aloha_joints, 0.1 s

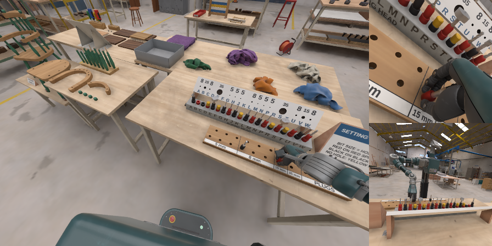R joints 69 87 -101 118 31 -45 74, 442 -368 38, 1 -1 -100, 97 -22 1, 11, tips 15 32 124, 24 56 125, 6 60 125, -10 40 61, -21 40 55. Torso joints 742. Base. Camera 125 11 616, 60 13 -79, 22 -98 0
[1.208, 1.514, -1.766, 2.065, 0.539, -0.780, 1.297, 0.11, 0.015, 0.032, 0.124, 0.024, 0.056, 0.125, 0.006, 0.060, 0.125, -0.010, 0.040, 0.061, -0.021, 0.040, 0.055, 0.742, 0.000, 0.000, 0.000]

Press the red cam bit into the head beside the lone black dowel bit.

[1.214, 1.523, -1.759, 2.074, 0.555, -0.786, 1.282, 0.00, 0.017, 0.047, 0.119, 0.023, 0.049, 0.122, 0.006, 0.051, 0.122, -0.010, 0.041, 0.058, -0.021, 0.040, 0.054, 0.742, 0.000, 0.000, 0.000]
